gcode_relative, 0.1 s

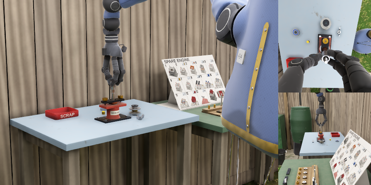R 395 -839 979, -1 2 -100, -43 90 3, 12, tips 0 -18 177, 15 16 178, -15 17 179. Base. Camera 773 1176 1322, -24 -95 -19, -97 24 1

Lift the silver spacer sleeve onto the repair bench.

G91 G1 X0.1 Y0.0 Z16.6 A0.0 B0.0 C0.0 S0.0
M100 (index) 0.0 -1.4 -0.5
